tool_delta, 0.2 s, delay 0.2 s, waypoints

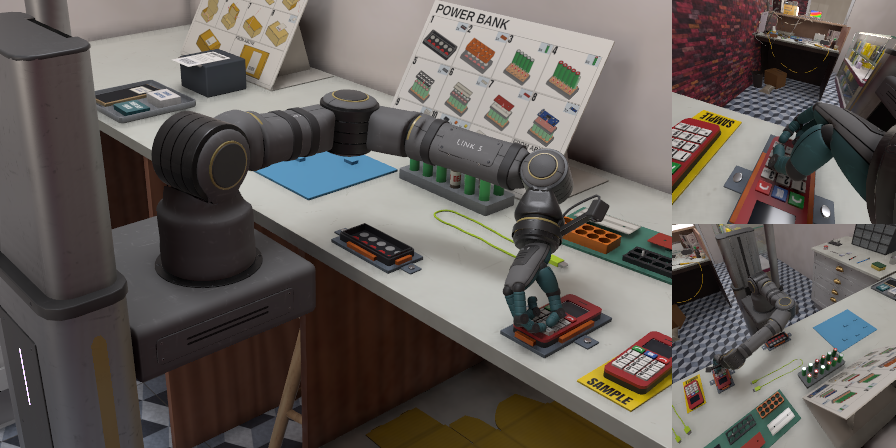R 267 620 965, 33 81 -48, -83 0 -56, 1, tips 15 28 91, 16 45 92, 6 37 57. Base. Camera 640, 0 44 90, 100 0 0

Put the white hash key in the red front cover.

R500500500500499500501t499500500m500500501 B500500500
